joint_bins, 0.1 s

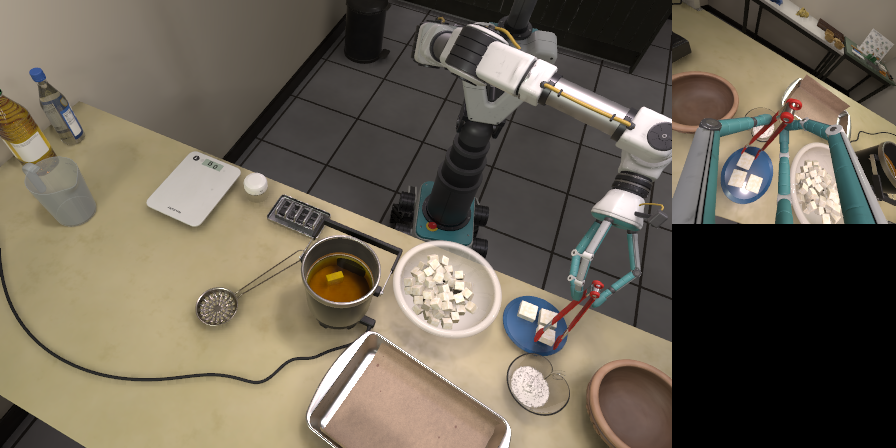R joints 130 -7 -107 61 -102 81 -7, 744 133 249, 76 -21 -61, -27 -96 0, 11, tips 0 -27 198, 4 2 198, -4 3 199. Torso joints 280. Base. Camera 1233 -253 1040, -57 -9 -82, -20 98 3

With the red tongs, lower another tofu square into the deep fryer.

130 128 130 124 129 130 124 28 128 128 128 128 128 128 128 128 128 128 128 128 128
